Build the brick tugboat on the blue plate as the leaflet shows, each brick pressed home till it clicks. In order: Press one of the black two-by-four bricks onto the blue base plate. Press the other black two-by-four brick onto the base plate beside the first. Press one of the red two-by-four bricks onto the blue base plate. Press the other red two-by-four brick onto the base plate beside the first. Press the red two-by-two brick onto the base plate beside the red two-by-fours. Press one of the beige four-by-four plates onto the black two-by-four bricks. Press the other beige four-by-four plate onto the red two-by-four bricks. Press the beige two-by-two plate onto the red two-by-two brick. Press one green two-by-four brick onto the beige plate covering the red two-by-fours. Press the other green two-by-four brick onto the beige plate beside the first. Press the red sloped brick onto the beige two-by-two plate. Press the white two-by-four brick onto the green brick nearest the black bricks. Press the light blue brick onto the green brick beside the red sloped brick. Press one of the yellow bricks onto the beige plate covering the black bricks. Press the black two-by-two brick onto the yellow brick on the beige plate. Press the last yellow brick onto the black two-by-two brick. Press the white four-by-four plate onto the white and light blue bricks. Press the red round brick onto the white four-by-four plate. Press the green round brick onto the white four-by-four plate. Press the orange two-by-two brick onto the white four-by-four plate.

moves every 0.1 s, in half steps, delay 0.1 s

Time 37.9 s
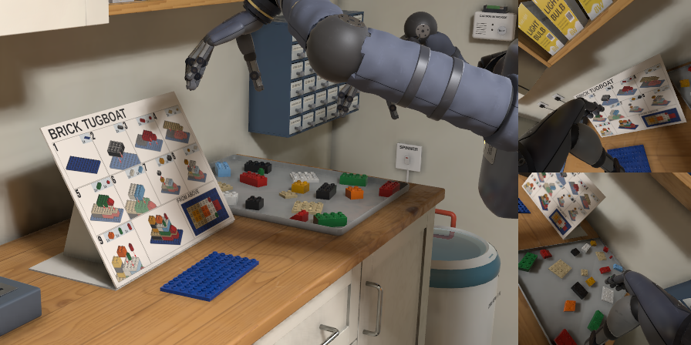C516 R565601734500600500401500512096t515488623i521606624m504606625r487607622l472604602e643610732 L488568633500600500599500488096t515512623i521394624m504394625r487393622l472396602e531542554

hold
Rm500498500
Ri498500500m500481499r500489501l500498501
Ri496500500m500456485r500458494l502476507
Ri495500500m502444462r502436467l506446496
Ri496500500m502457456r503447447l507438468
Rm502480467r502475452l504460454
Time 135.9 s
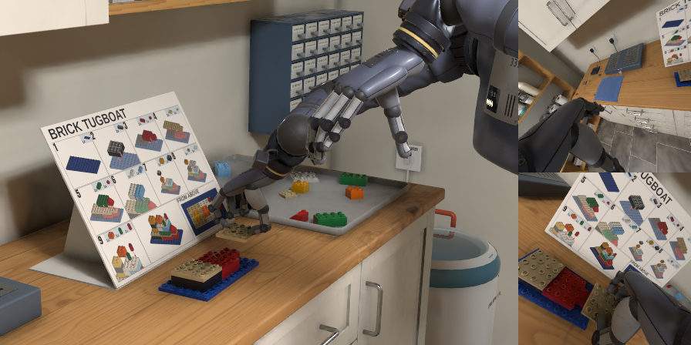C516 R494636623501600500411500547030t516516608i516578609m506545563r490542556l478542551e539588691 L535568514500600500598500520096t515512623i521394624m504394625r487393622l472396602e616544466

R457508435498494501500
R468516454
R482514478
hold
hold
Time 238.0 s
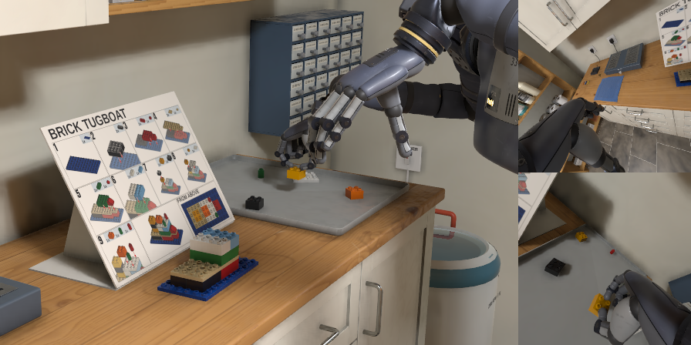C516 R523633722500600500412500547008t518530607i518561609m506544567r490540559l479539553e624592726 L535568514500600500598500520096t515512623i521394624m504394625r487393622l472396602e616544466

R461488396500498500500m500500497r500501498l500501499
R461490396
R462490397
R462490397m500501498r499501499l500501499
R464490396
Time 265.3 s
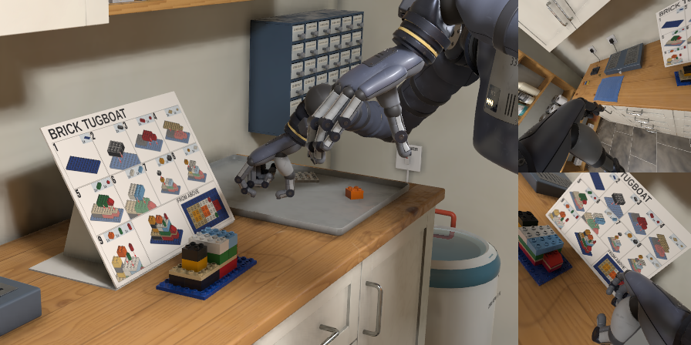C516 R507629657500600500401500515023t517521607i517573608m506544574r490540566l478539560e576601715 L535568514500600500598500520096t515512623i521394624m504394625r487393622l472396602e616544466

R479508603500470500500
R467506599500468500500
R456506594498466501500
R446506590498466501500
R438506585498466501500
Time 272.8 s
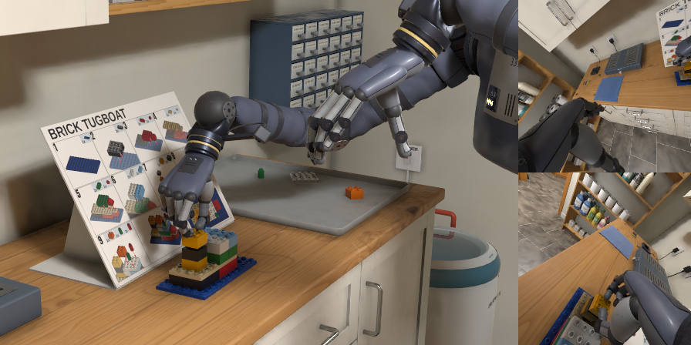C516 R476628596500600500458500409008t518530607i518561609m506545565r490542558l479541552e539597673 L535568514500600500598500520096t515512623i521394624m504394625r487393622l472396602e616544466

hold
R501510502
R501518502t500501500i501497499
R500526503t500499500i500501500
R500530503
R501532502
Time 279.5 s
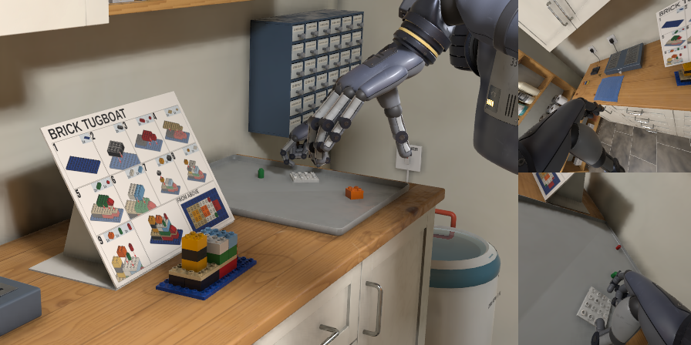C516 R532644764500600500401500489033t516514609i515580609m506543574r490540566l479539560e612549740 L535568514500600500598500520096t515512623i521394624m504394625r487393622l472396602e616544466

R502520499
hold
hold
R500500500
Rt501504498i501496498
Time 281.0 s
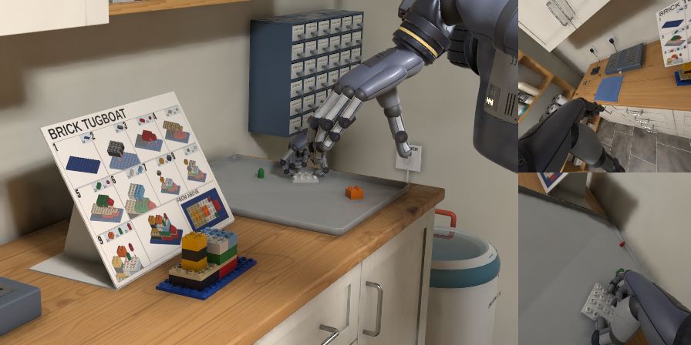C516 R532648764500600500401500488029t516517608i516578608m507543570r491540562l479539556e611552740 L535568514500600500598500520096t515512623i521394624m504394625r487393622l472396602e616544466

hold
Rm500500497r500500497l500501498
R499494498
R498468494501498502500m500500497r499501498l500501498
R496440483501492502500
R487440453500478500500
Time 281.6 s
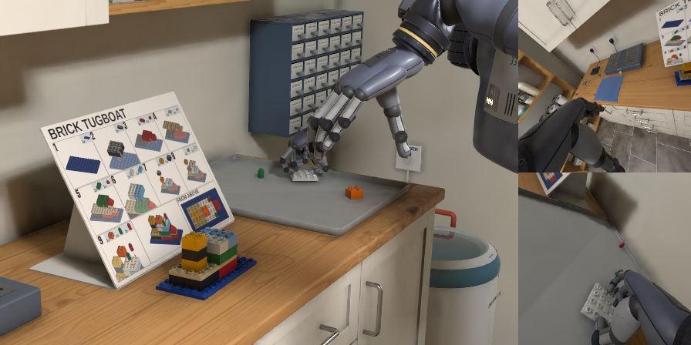C516 R531644763500600500401500487029t516517608i516578608m507543565r490541557l479540552e613549740 L535568514500600500598500520096t515512623i521394624m504394625r487393622l472396602e616544466

R475456420499462498500m500501498r500501499l500501499
R468474403500454500500
R465486398500450500500
R466490396500448500500m500501500r500502499
R468490395499450498500
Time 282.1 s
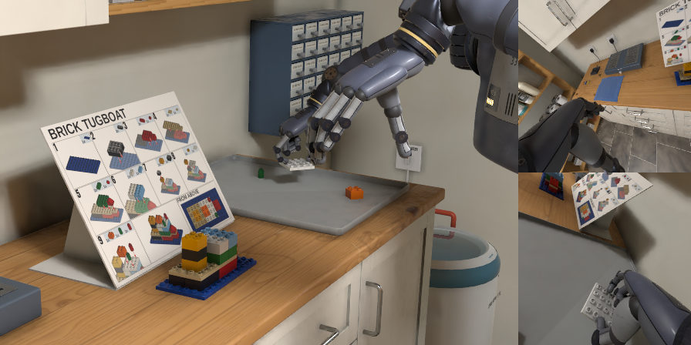C516 R524635740500600501413500451030t516517608i516578608m507544563r490542556l478541551e609547740 L535568514500600500598500520096t515512623i521394624m504394625r487393622l472396602e616544466

R468488395497450500500
R465488395498450501500
R465488395500450500500
R466490396500450500500
R468490395500450500500
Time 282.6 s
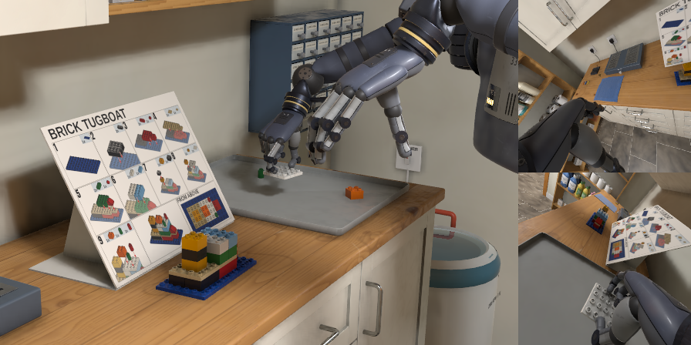C516 R516632714500600501442500419030t516517608i516578608m507545563r490543556l478541551e598549740 L535568514500600500598500520096t515512623i521394624m504394625r487393622l472396602e616544466

R468488395500450500500
R468488395499450498500
R466488396497450500500
R465490395498450501500
R466490396500452500500
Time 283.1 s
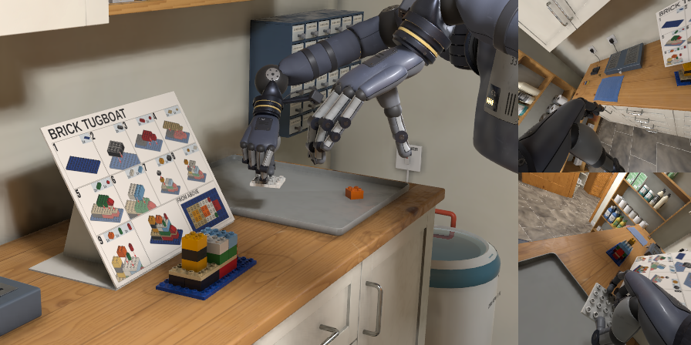C516 R506629683500600500490500400030t516517608i516578608m507545563r490543556l478541551e571553733 L535568514500600500598500520096t515512623i521394624m504394625r487393622l472396602e616544466

R468488395500452500500
R468488395500450500500e404506436
R468488395500450500500e403502424
R466488396500450500500e409504415
R468490395500450500500e413506404
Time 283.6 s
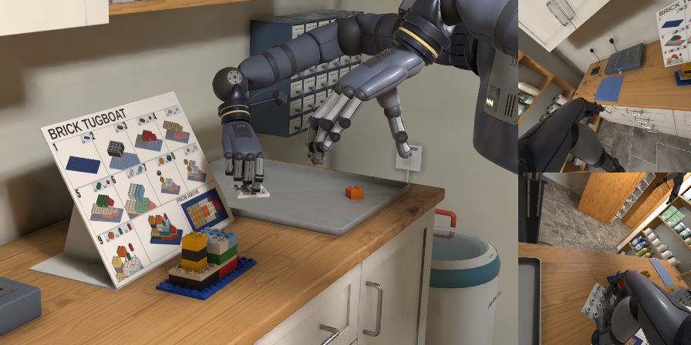C516 R497626655500600500537500407030t516517608i516578608m507545563r490543556l478541551e545555714 L535568514500600500598500520096t515512623i521394624m504394625r487393622l472396602e616544466

R468488395500450500500
R468488395500450500500
R468490395500450500500
R466492396501452502500e448504360
R469492400500454503500e457502352
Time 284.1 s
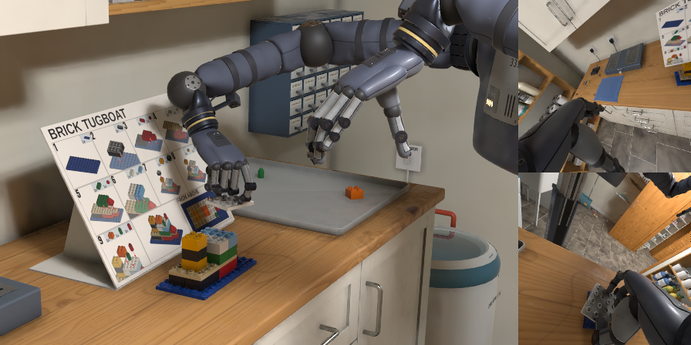C516 R489623629501600500572500431030t516517608i516578608m507545563r490543556l478541551e529558689 L535568514500600500598500520096t515512623i521394624m504394625r487393622l472396602e616544466

R477502418498462501500e476508368
R483512441500472500500
R490508472501486502500
R498504494501496502500
hold
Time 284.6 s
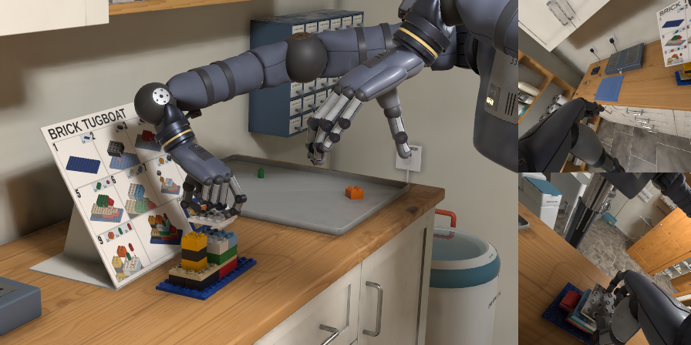C516 R483624610500600500590500456030t516517608i516578608m507545563r490543556l478541551e523560658 L535569513500600500598500520096t515512623i521394624m504394625r487393622l472396602e616544466

hold
R502510499500498500500
R503522498500496500500
R503528500
R501524502
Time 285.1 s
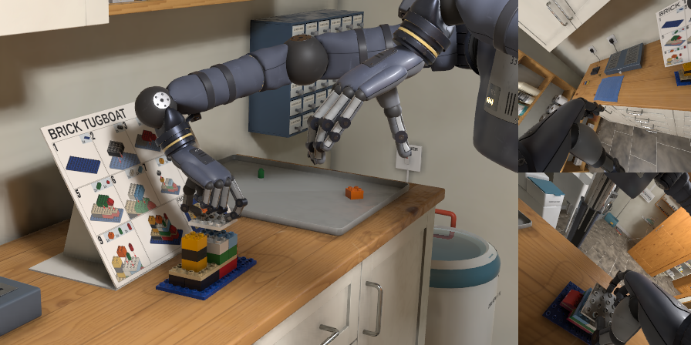C516 R483626610500600500591500458030t516517608i516578608m507545563r490543556l478541551e523561657 L535568514500600500598500520096t515512623i521394624m504394625r487393622l472396602e616544466

R501520502
R500514500
hold
hold
hold
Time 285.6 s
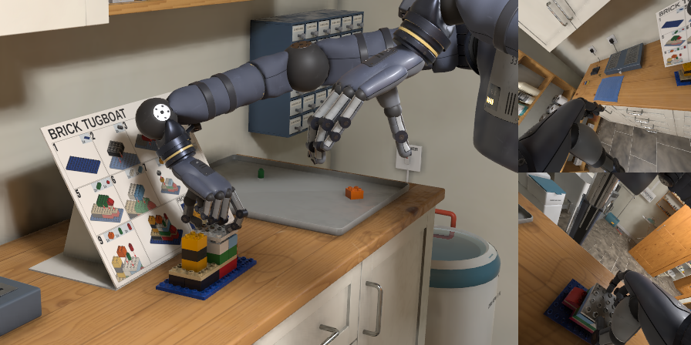C516 R484631610500600500591500458030t516517608i516578608m507545563r490543556l478541551e524563656 L535568514500600500598500520096t515512623i521394624m504394625r487393622l472396602e616544466

hold
R500498500
R500496500
R499494498
hold
R500502500
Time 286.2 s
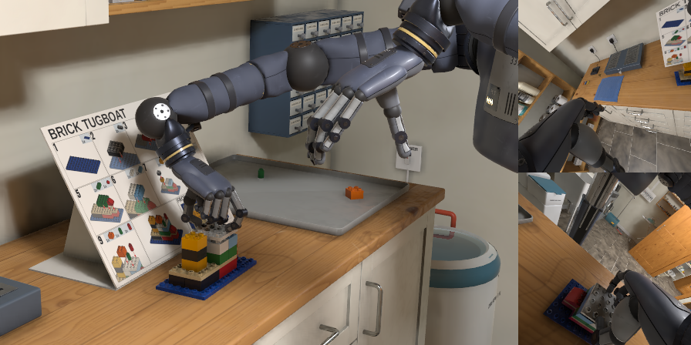C516 R483630610500600500591500458030t516517608i516578608m507545563r490543556l478541551e523563656 L535568514500600500598500520096t515512623i521394624m504394625r487393622l472396602e616544466

R500508500
R500506500
hold
hold
R501516502502500503500t500506499i500494499
R501528502503500508500t499500500i500499500
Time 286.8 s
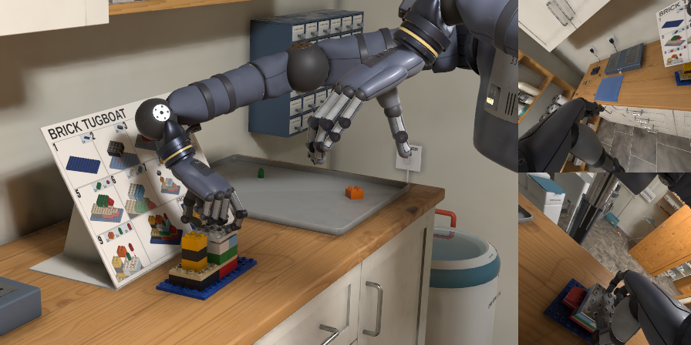C516 R483631610500600500591500458030t516517608i516578608m507545563r490543556l478541551e524564656 L535568514500600500598500520096t515512623i521394624m504394625r487393622l472396602e616544466

R502540503504500509500t500500501i500500501
R501548504506500508500
R501554504505500507500
R499556506i500501504
R499552508501498494500i500502506
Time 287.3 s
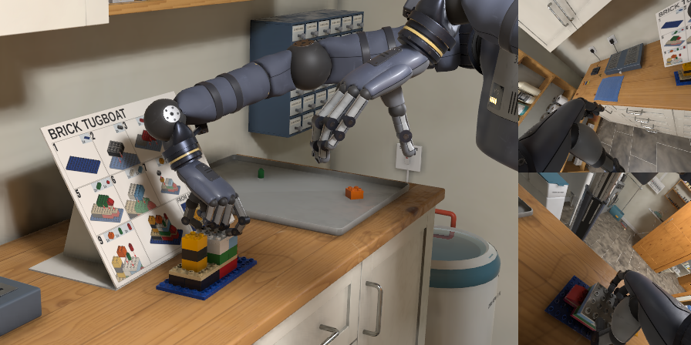C516 R484633610492600502590508458032t517514608i517577604m507545563r490543556l478541551e524563658 L536568514499600500598501520096t515512623i521394624m504394625r487393622l472396602e616544466

R499552508498498487500
R497554507497500482500t500502502i500502507
R500554507495500482500i500502507
Rt500501503
R505556504500498493500t500500504i500501506
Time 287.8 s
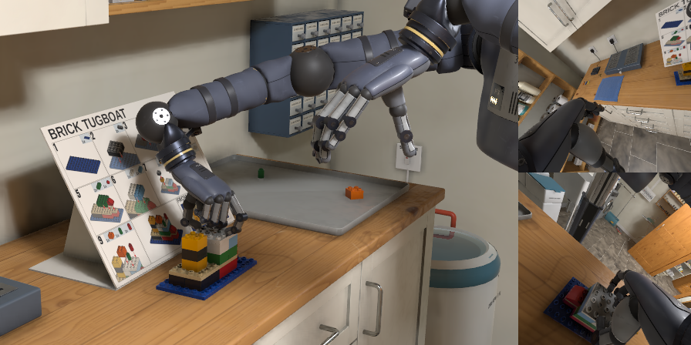C516 R483632610501600498590499457031t516517607i516579608m507545563r490543556l478541551e524566651 L537568514499600500598501520096t515512623i521394624m504394625r487393622l472396602e616544466

hold
hold
Rt500500505
Rt500500505
R503556505t500498507i499504507
R502546503503498498500t499498508i499505507
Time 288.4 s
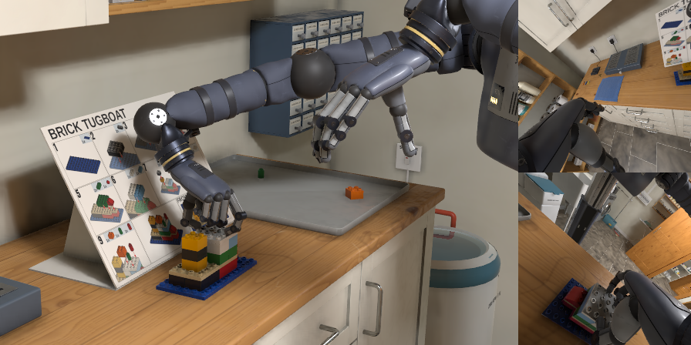C516 R483632610502600497590497458031t516516607i516578609m507545563r490543556l478541551e525566650 L537568514499600500598501520096t515512623i521394624m504394625r487393622l472396602e616544466

R501536502506498501500i499505507
R501530502i499507506
R500522500504500502500t499497505e497496517
R500506500t499496503i499508504
R500492500t499495502i499509503
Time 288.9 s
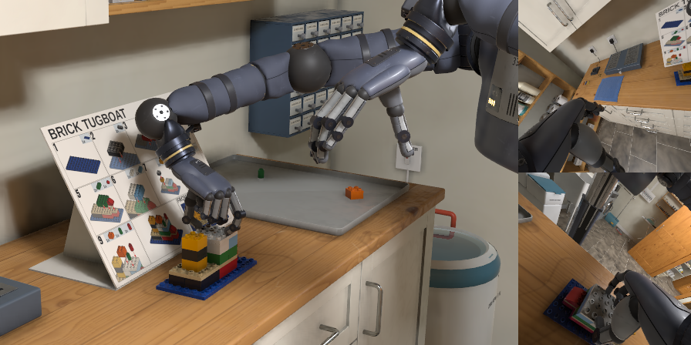C516 R483630610500600500591500458029t516518613i516578614m507545563r490543556l478541551e524564654 L536568514500600500598500520096t515512623i521394624m504394625r487393622l472396602e616544466

R500492500t499494500i499507501m500498511r500497510l501498508
Rt500500499i500497499
Rt500507498i501489497m500499506r500498506l500499505
Rt500501499i500497500m500501503r500500503l500500503
R501496502t500499496i500500495
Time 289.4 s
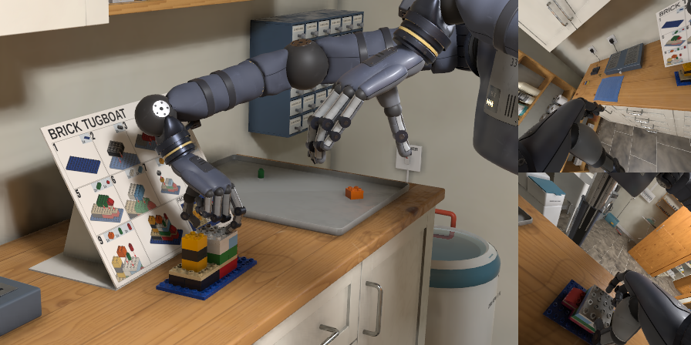C516 R483629610500600500591500458030t515516613i515578615m507543572r490540564l479539558e523563656 L535568514500600500598500520096t515512623i521394624m504394625r487393622l472396602e616544466

R507478510500508500500t502506493i501495493
R518460526500518500500i502492493
R536468551498534501500t500501500i500500501
R551488569498550501500t500499499i500497499e531476656
R555502579500556500500t500502499
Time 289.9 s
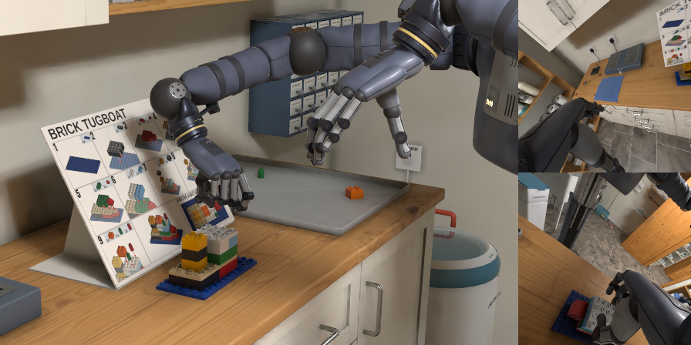C516 R489623618500600500581501442025t516520608i516575610m507544574r490540566l479539560e524558673 L535568513500600500598500520096t515512623i521394624m504394625r487393622l472396602e616544466

R554506577499558498500t500500498i500500497
R550510575499558498500t500502499i500499499
R546508575499558498500t500503499i501494499m500500499r500500499l500500499
R543508575499558498500t500501500i500497500m500500501r499500500l500499500
R538508576500558500500t500502499i500497499m500499500l500500499
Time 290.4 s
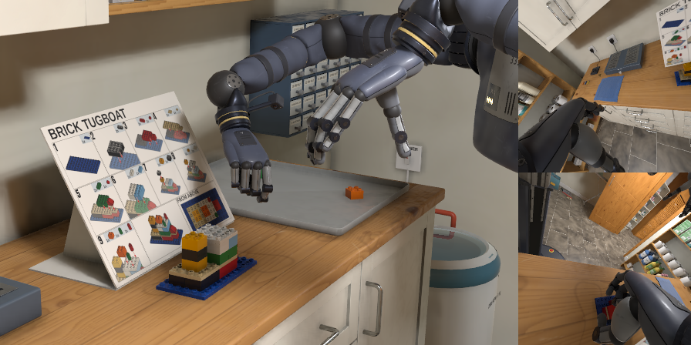C516 R502625639500600500539500408020t516522606i517570607m507544573r490540565l479539559e541555710 L535568514500600500598500520096t515512623i521394624m504394625r487393622l472396602e616544466

R534508576500558500500t501500500i500502500m500500501r500500501l500500501
R528508575500558500500
R525508573500558500500
R522508573500558500500
R517506573500558500500
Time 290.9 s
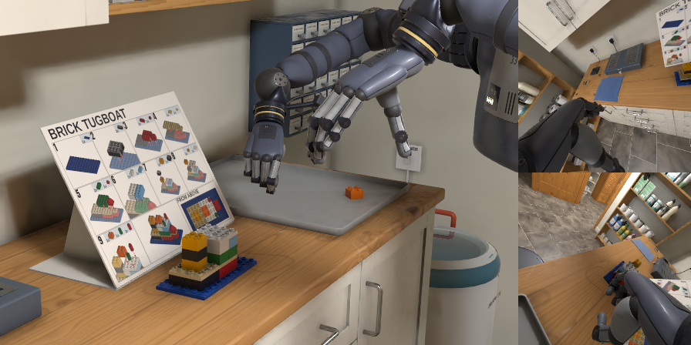C516 R511627661500600500479500402020t517523606i517571607m507544574r490540566l478539560e571552733 L535568514500600500598500520096t515512623i521394624m504394625r487393622l472396602e616544466

R515506573499556498500
R510508574499556498500
R506508574500558500500e570496517
R502508572500558500500e562498512
R498508570500558500500e556500510 Le497504500
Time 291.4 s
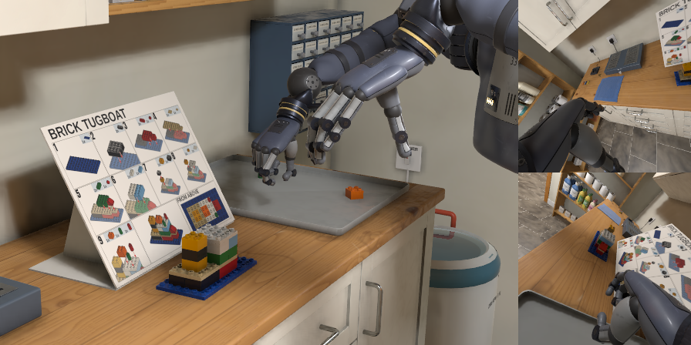C516 R514629681500600499431500428020t517523606i517571607m507544574r490540566l478539560e591550739 L535569514500600500598500520096t515512623i521394624m504394625r487393622l472396602e616544466

R495506569502558499500e542496505
R491506570502558499500e533496501
R486508571500558500500e524498500
R483508570500558500500e518504502 Le500500500
R478508569500560500500
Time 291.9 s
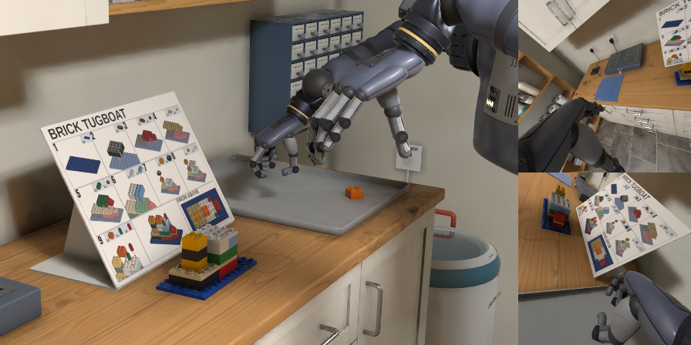C516 R511630698500600500405500468020t517523606i517571607m507544574r490540566l478539560e599550740 L535568514500600500598500520096t515512623i521394624m504394625r487393622l472396602e616544466

R475506569500560500500
R471508570500558500500
R467506567503558500500
R461506566503558500500
R458506566500558500500
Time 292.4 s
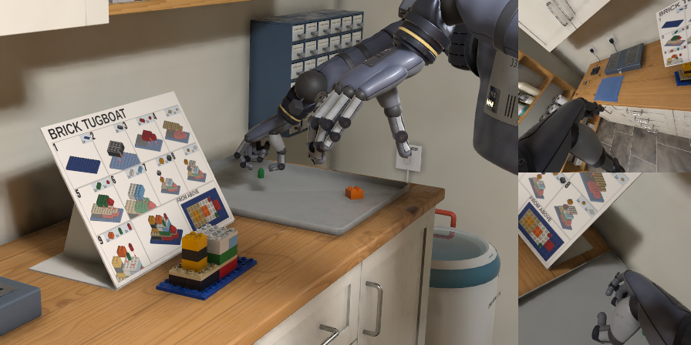C516 R504632717500600500403500523020t517523606i517571607m507544574r490540566l478539560e597551740 L535568514500600500598500520096t515512623i521394624m504394625r487393622l472396602e616544466

R456508565500558500500
R453508565500560500500
R448508566500560500500
R444506566500558500500e422500476
R440506564502558499500e412500469
